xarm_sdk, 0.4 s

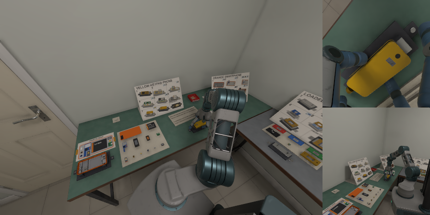R 226 -488 866, 0 0 -100, 96 -27 0, 48, tips 0 -33 156, 98 0 155, 0 34 157, -98 0 156. Base. Camera 4 110 1557, 56 -47 -68, -64 -77 0
arm.set_servo_cartesian([225.8, -487.6, 866.1, -179.9, 0.2, 74.1])
arm.set_gripper_position(255)
arm.move_thumb(0.0, -33.0, 155.7)
arm.move_index(97.6, 0.0, 155.1)
arm.move_middle(0.0, 34.1, 156.8)
arm.move_ring(-97.6, 0.0, 155.9)
base.move(0.0, 0.0, 0.0)

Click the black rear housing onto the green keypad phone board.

arm.set_servo_cartesian([226.2, -487.4, 912.9, -182.9, 4.2, 74.0])
arm.set_gripper_position(269)
arm.move_thumb(0.0, -35.0, 156.7)
arm.move_index(108.9, 0.0, 149.9)
arm.move_middle(0.0, 35.6, 156.8)
arm.move_ring(-108.7, 0.0, 149.5)
